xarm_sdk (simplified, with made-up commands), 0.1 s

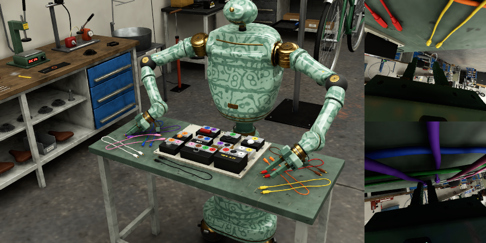R 462 -458 875, 57 -60 -56, 72 69 0, 11. L 551 376 937, 57 -60 -56, 73 69 0, 40. Base. Camera 1938 888 1877, -75 -51 -43, -54 84 -5
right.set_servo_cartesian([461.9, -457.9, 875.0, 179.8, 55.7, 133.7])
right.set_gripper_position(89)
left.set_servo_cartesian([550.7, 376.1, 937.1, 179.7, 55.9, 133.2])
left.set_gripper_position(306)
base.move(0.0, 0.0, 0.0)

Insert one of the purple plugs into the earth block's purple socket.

right.set_servo_cartesian([463.1, -457.0, 872.7, 179.2, 55.2, 133.4])
right.set_gripper_position(0)
left.set_servo_cartesian([551.9, 376.1, 932.6, 179.8, 55.9, 133.5])
base.move(0.1, 0.1, 0.0)
